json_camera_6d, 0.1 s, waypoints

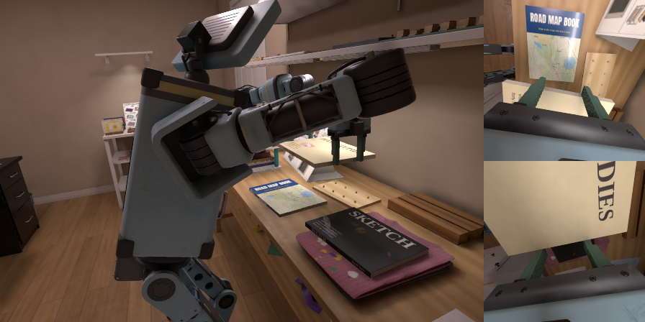R 314 -6 814, 8 96 26, 96 -14 23, 70. L 236 -89 1091, 6 93 36, 96 -15 23, 70. Base. Camera 535, -7 -95 -31
{"right": {"position": [0.314, -0.006, 0.814], "rotation": [-0.263, -0.235, 0.936, 0.962, -0.139, 0.235], "gripper": 0.070}, "left": {"position": [0.236, -0.089, 1.091], "rotation": [-0.269, -0.329, 0.905, 0.961, -0.155, 0.230], "gripper": 0.070}, "base": [0.000, 0.000, 0.000]}

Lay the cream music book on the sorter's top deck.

{"right": {"position": [0.311, -0.011, 0.821], "rotation": [-0.275, -0.262, 0.925, 0.958, -0.151, 0.242], "gripper": 0.070}, "left": {"position": [0.236, -0.088, 1.082], "rotation": [-0.265, -0.305, 0.915, 0.962, -0.153, 0.227], "gripper": 0.070}, "base": [0.000, 0.001, 0.001]}
